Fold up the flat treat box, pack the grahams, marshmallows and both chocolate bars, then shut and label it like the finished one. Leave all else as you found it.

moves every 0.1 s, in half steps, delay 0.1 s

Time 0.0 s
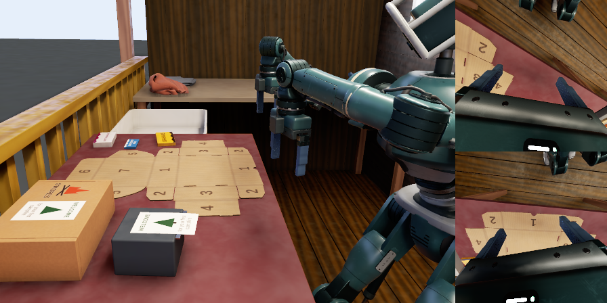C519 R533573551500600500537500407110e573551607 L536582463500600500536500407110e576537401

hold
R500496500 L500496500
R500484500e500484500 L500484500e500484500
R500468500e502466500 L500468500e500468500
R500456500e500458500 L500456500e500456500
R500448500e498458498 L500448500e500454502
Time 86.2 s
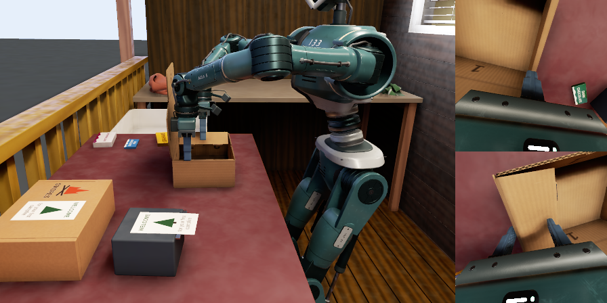C519 R480599571502599486507486401064e503524649 L472596508500600501508501400000e522518457

R498518498522500502500
R498524500
R498530502
R498532502500500500494
R498534502
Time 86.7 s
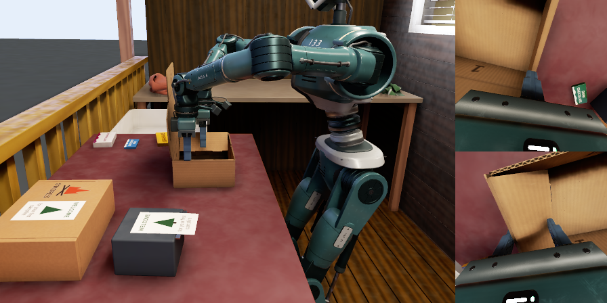C519 R480604572500600500507500400064e499524640 L472596508500600501508501400000e522518457

R498536504500500500489
R497536508504500500500
R497534510508500499487
R497524514510500499500e495500486
R497512514508500499500 Le500502500
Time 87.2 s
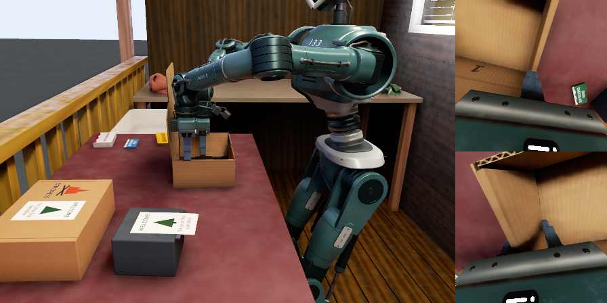C519 R480613574500600504507504400040e499528639 L472596508500600501508501400000e522518457

R497506508
hold
hold
hold
R498500506500500500487
R497500512500500500476
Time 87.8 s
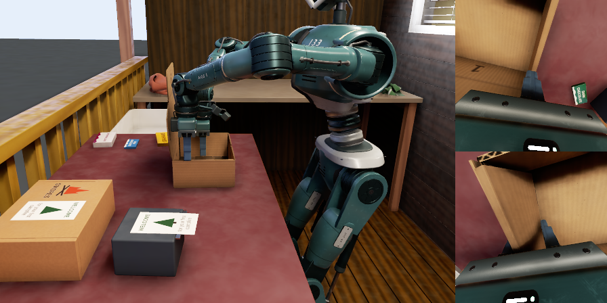C519 R479614576500600506507506400039e498527638 L472596508500600501508501400000e522517458

R497498512496500500500
R497498508492500501473
R498500506492500499500
R498500502494500498500
hold
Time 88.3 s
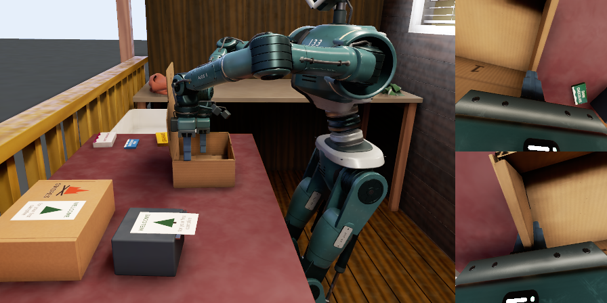C519 R479613578500600501507501400010e500527643 L472596508500600501508501400000e522517457

hold
R498498500
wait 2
R498506500498500500504
R498512500
R498518500
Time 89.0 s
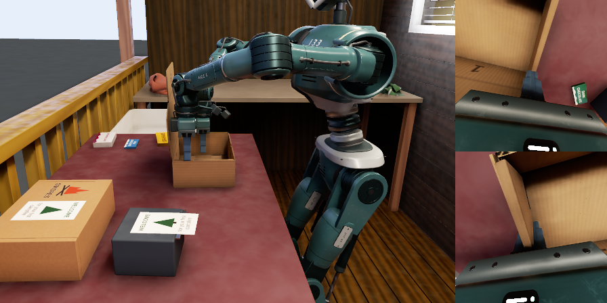C519 R479613578500600500507500400010e500527643 L472596508500600501508501400000e522517458

R498522500
R498528500
R498530500
R500528502498500498504
hold
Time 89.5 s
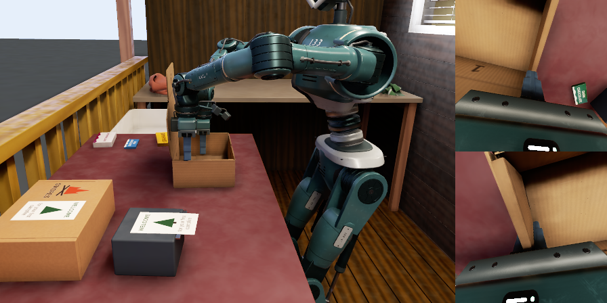C519 R479614577499600500507500400010e500528643 L472596508499600501508501400000e522517458

hold
hold
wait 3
R500514500500500496512
R500502500500500496518
R500464498
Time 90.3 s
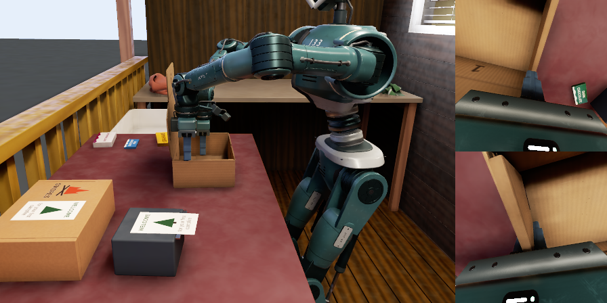C519 R479615578499600500507500400011e500529643 L472596508499600501508501400000e522517458

R500416494498500500505
R498396496
R498400498500500498472e509450515
R498432500e507462508
R500468498
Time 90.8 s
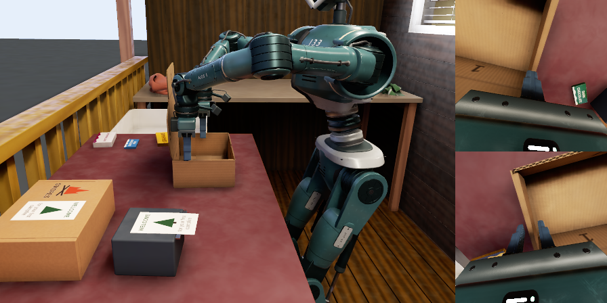C519 R479596577500600499507499400027e502520646 L472596508500600501508501400000e522517458

R500498498
R498512498500500500500
R498524500
R498526498
R496524498
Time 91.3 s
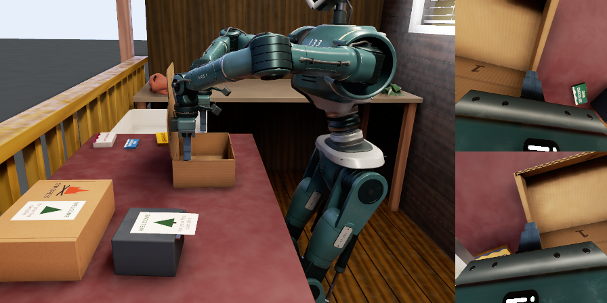C519 R479594577500600499507499400000e502518647 L472596508500600501508501400000e522517458

R498522500
R496528500
R496530502
R496532502
hold
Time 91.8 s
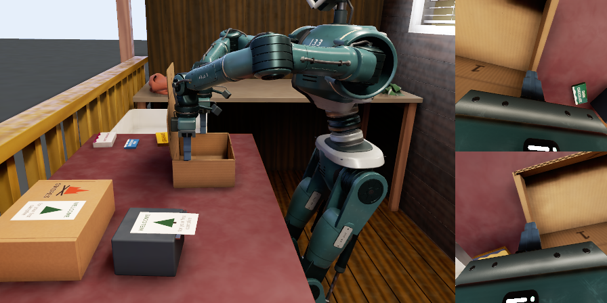C519 R479595577500600499507499400000e502519646 L472596508499600501508501400000e522517458

hold
R496520502 L502510496
R498506502500500500512 L504496496500500498515
R508482503500494500500 L514470497500496498500
R520460505500488500527 L528446500500492498540
